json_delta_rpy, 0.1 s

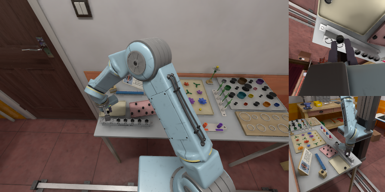R 395 406 82, 0 1 -100, 64 -77 0, 18. Base. Camera 16 186 697, 63 1 -77, 2 -100 0

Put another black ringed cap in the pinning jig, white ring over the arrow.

{"arm": {"position": {"x": -8.1, "y": -3.4, "z": -0.2}, "rotation": {"roll": 0.1, "pitch": 0.5, "yaw": -9.0}, "grip": 0.24}}
